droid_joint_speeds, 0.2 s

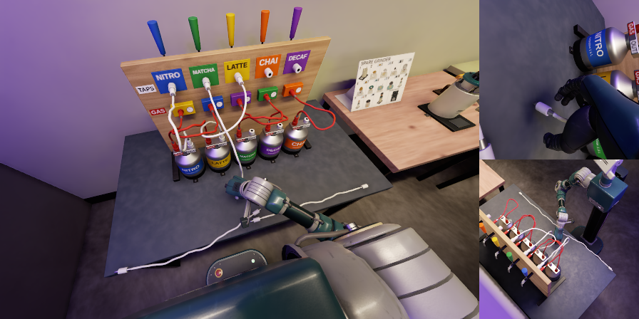R joints -4 35 -34 127 12 -68 -12, 375 -98 67, 20 -30 -93, 61 78 -12, 56, tips 15 11 124, 23 82 125, 6 82 125, -10 41 66, -21 39 59. Torso joints 732. Base. Head -16 56. Camera 119 -23 721, 54 -15 -83, -28 -96 0

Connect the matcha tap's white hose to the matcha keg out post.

[0.28, 0.24, 0.33, -0.45, 1.69, 0.18, -0.19, 0.41, 0.000, 0.000, 0.000, 0.000, 0.000, 0.000, 0.000, 0.000, 0.000, 0.000, 0.000, 0.000, 0.000, 0.000, 0.000, 0.000, 0.000, 0.000, 0.00, 0.00, 0.00]
